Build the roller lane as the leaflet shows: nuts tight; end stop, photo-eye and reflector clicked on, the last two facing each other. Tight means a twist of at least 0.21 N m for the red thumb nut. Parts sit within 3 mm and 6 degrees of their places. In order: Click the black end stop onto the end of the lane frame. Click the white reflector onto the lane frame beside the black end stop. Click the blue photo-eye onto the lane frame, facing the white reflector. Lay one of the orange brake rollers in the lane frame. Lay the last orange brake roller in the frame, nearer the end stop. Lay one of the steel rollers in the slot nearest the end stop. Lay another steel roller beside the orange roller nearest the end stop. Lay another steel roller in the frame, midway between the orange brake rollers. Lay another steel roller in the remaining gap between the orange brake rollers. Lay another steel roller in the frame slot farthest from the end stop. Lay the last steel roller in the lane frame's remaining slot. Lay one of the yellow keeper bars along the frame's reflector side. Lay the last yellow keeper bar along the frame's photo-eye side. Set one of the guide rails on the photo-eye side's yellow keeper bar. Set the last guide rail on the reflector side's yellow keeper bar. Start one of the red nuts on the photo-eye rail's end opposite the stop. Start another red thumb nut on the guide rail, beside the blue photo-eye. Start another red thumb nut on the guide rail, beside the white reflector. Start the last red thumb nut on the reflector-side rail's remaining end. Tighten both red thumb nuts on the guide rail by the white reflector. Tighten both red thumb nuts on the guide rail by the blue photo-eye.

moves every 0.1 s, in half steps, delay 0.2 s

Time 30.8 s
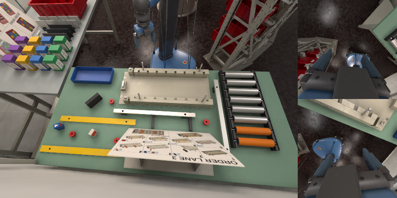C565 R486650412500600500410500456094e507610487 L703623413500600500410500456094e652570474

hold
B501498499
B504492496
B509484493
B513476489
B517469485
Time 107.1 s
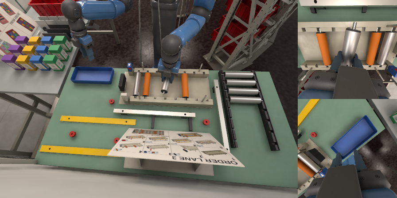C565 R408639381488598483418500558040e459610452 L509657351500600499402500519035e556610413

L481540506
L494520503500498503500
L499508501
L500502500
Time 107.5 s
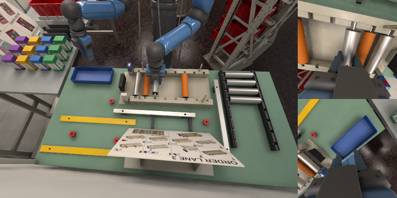C565 R408639381488598483418500558040e459610452 L500667354500600500400500508035e554610412

hold
hold
hold
hold
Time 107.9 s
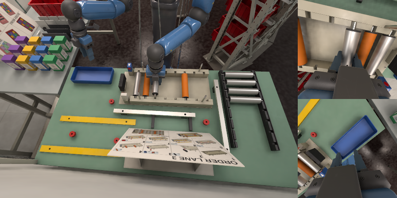C565 R408639381488598483418500558040e459610452 L500667354499600500400499508035e554610412

L500510500
L500524500499500499500
L500526500
L500524500
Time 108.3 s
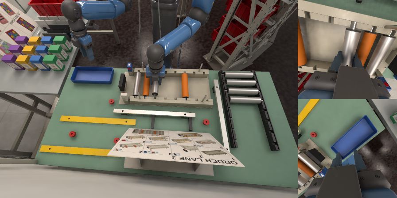C565 R408639381488598483418500558040e459610452 L500669353500600500400500508035e554610412

L500522500
L500518500
L500510500
hold
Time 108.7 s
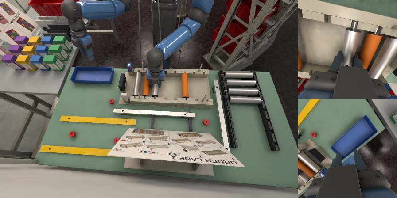C565 R408639381488598483418500558040e459610452 L500675353500600499400500508035e554610412

hold
hold
L500500500500500500515
L500498500500500500512
hold
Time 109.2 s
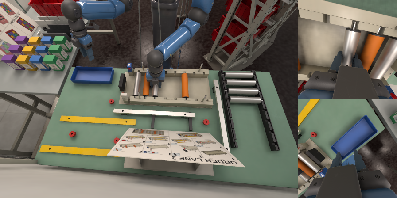C565 R408639381488598483418500558040e459610452 L500676353500600499400500508035e554610412

hold
hold
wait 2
L501472499
L507442499500502500500
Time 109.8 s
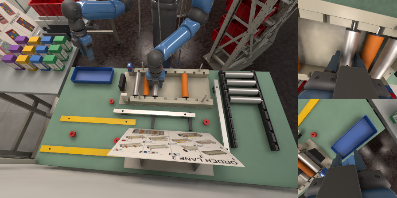C565 R408639381488598483418500558040e459610452 L500676353500600499400500508047e554610412

L537430493500514500500
L573432484500528500500
L606458475500538500500
L627488472501546499500
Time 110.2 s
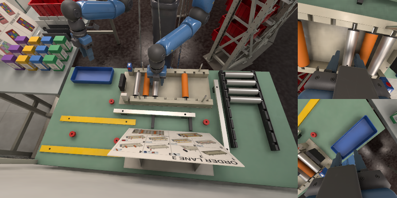C565 R408639381488598483418500558040e459610452 L508662351500600499402500519047e557610415

L636504469500552497500
L636506469500552497500
L634504468500552497500
L636502469499552499500
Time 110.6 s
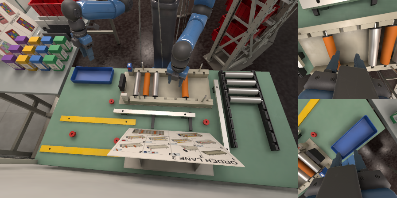C565 R409639381488598483418500558040e459610452 L533661346499600500413500549047e559610422

L636498469499552499500
L637494468500552497500
L638492467500550497500
L637490468500550497500
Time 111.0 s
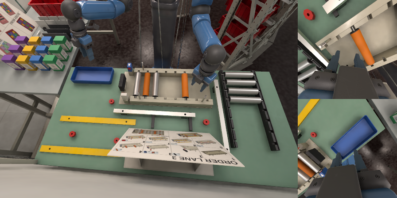C565 R408639381488598483418500558040e459610452 L563660339499600500439499579047e556610417

L636486469499552496500
L636484469500552497500
L636488469500550497500
L631496471500548497500
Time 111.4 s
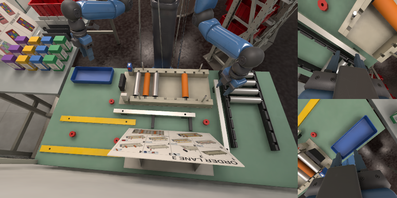C565 R408639381488598483418500558040e459610452 L593658333499600500473500596047e562609403

L600520478500538497500
L561538487499524499500
L530534494499512499500
L509520497
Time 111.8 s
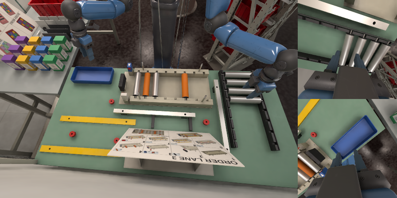C565 R409639381488598483418500558040e459610452 L617660328499600500505500600047e572606393

L500508500
hold
hold
hold
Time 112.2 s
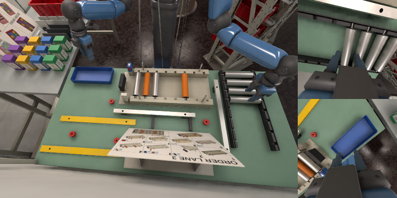C565 R408639381488598483418500558040e459610452 L619664327500600500508500600047e573606393

L500520500
L500540500
L499548501
L500548500
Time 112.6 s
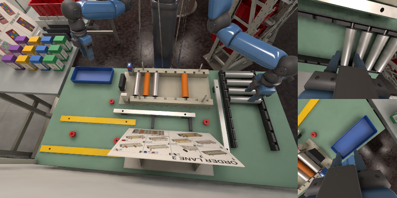C565 R409639381488598483418500558040e459610452 L619668327500600500508500600047e573606393

L500544500
L500536500
L500520500
hold
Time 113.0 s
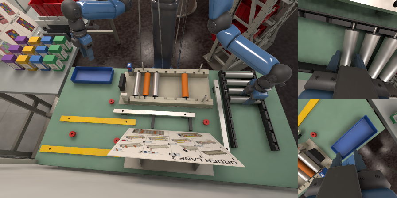C565 R408639381488598483418500558040e459610452 L619678327500600500508500600047e573606391

hold
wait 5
L499500501500500500478
hold
hold
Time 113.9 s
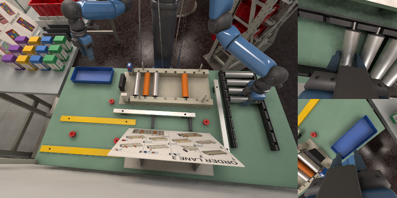C565 R408639381488598483418500558040e459610452 L619679327500600500508500600047e573606392

L500498500
hold
hold
hold
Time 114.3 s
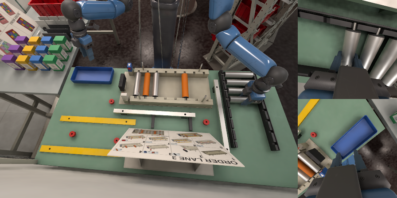C565 R408639380488598483418500558040e459610452 L619679327500600500508500600035e573606392

hold
L501472501
L499440501
L490406504500494500500
L474386508501488501500
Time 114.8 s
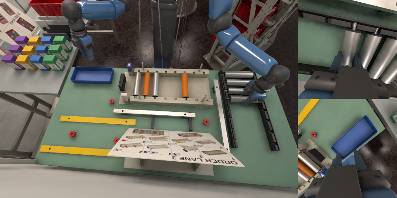C565 R409639380488598483418500558040e459610452 L619673327500600500508500600035e573606393

L436398516501474501500
L400426525501458501500
L377456530503448503500
L370476531501444504500
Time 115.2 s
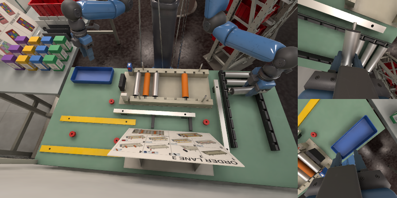C565 R409639381488598483418500558040e459610452 L606652331500600500488500599035e566608399

L367488534501444504500
L367494534501444504500
L367498534500442503500
L367502534500442503500
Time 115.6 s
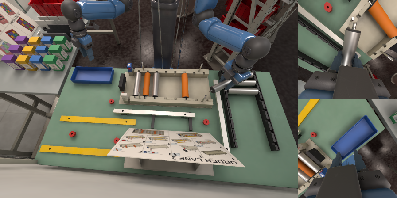C565 R408639381488598483418500558040e459610452 L576649337498600500447499585035e558610412

L366506532500444503500
L366510532501444501500
L367516534501444501500
L369522532501444501500
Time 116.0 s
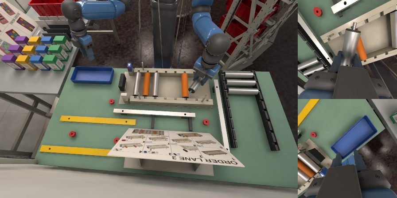C565 R408639381488598483418500558040e459610452 L547650344499600500416499554035e558610422

L374532532501446501500
L384542528500450500500
L416554521500464500500
L453558511501480501500
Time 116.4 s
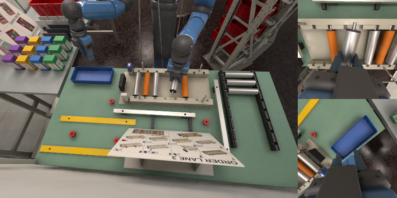C565 R408639381488598483418500558040e459610452 L520658351501600499401501517035e559610419

L480542505
L493520501
L500506500
hold
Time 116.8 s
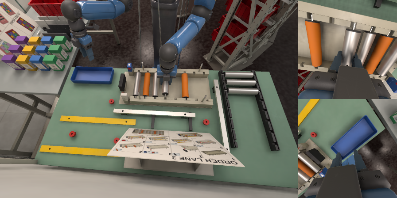C565 R408639381488598483418500558040e459610452 L513667352500600500400500508035e559610418

hold
hold
L500512500
L500524500
L503526500
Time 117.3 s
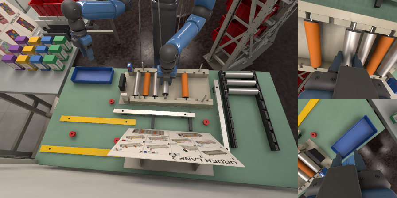C565 R408639381488598483418500558040e459610452 L513667352500600500400500508035e559610418

L503524500
L500522500
L499520501
L500510500
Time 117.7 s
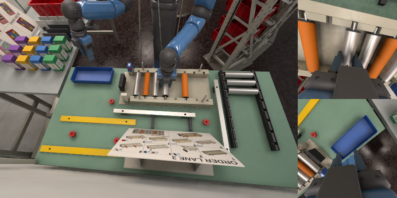C565 R408639381488598483418500558040e459610452 L514674352500600500400500508035e559610418

L500502500
hold
hold
L500500500500500500514
L500500500500500500512
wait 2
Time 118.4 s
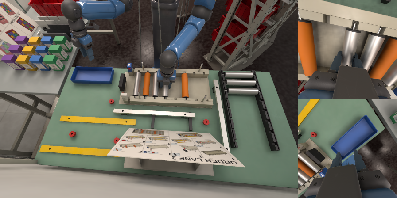C565 R408639381488598483418500558040e459610452 L514676352500600500400500508035e559610418

hold
hold
hold
hold
L500470500
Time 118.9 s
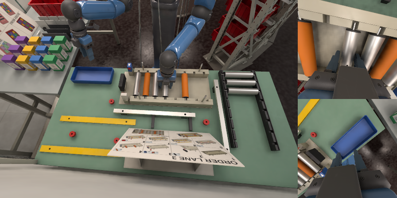C565 R408639381488598483418500558040e459610452 L514676352500600500400500508047e559610418

L504440499500502500500
L537428496500514500500
L575432493500530500500
L608460490501546499500
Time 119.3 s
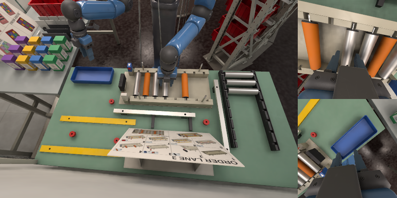C565 R408639381488598483418500558040e459610452 L517665351500600500401500513047e560610419

L629492486501556499500
L638506484499558499500
L639506485499558499500
L639502485500558497500
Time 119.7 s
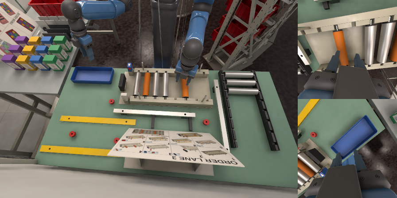C565 R409639381488598483418500558040e459610452 L544661349499600500413499550047e559609427

L639500485500558497500
L641494484500560497500
L641490484500560497500
L641486484500558497500
